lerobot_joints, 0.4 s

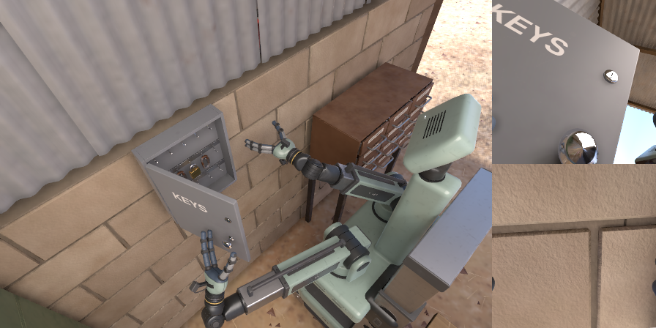R joints -56 124 32 -72 -57 -38, 502 156 1223, 99 5 10, -5 100 -1, 126, tips 0 -75 145, 12 74 146, -12 74 146. L joints 76 97 117 151 -110 76, 258 558 1206, 34 -53 77, -93 -6 37, 126, tips 0 75 145, 12 -74 147, -12 -74 147. Torso joints 439. Camera -136 674 1992, 55 -36 -75, -65 -75 -11
{"right_j1.pos": -56.0, "right_j2.pos": 123.8, "right_j3.pos": 32.3, "right_j4.pos": -72.3, "right_j5.pos": -56.5, "right_j6.pos": -37.7, "right_grip.pos": 100, "right_thumb_x.pos": 0.0, "right_thumb_y.pos": -75.4, "right_thumb_z.pos": 145.3, "right_index_x.pos": 11.5, "right_index_y.pos": 74.0, "right_index_z.pos": 146.4, "right_middle_x.pos": -11.5, "right_middle_y.pos": 73.7, "right_middle_z.pos": 146.5, "left_j1.pos": 76.4, "left_j2.pos": 97.5, "left_j3.pos": 116.7, "left_j4.pos": 150.8, "left_j5.pos": -109.6, "left_j6.pos": 76.3, "left_grip.pos": 100, "left_thumb_x.pos": 0.0, "left_thumb_y.pos": 75.1, "left_thumb_z.pos": 145.4, "left_index_x.pos": 11.5, "left_index_y.pos": -74.1, "left_index_z.pos": 146.5, "left_middle_x.pos": -11.5, "left_middle_y.pos": -74.0, "left_middle_z.pos": 146.6, "t1.pos": 439.1}

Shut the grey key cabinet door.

{"right_j1.pos": -56.0, "right_j2.pos": 123.8, "right_j3.pos": 32.3, "right_j4.pos": -72.2, "right_j5.pos": -56.5, "right_j6.pos": -37.7, "right_grip.pos": 100, "right_thumb_x.pos": 0.0, "right_thumb_y.pos": -74.8, "right_thumb_z.pos": 146.0, "right_index_x.pos": 11.5, "right_index_y.pos": 74.1, "right_index_z.pos": 146.3, "right_middle_x.pos": -11.5, "right_middle_y.pos": 73.8, "right_middle_z.pos": 146.5, "left_j1.pos": 66.8, "left_j2.pos": 98.7, "left_j3.pos": 51.7, "left_j4.pos": 146.5, "left_j5.pos": -103.4, "left_j6.pos": 67.1, "left_grip.pos": 100, "left_thumb_x.pos": 0.0, "left_thumb_y.pos": 75.2, "left_thumb_z.pos": 145.4, "left_index_x.pos": 11.5, "left_index_y.pos": -74.1, "left_index_z.pos": 146.5, "left_middle_x.pos": -11.5, "left_middle_y.pos": -74.1, "left_middle_z.pos": 146.5, "t1.pos": 439.1}
